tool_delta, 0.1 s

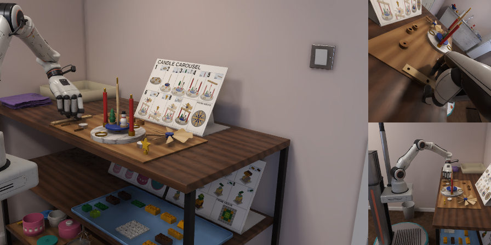R -478 441 1599, -1 100 0, 74 0 -68, 21, tips 23 37 155, 24 96 157, 9 62 105, -14 57 94, -30 55 85. Base. Camera 456, 1 27 96, 100 -3 0

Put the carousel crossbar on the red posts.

R500499506500500500499t500500500i500500500m500500500r500500500l500501499 B500500500
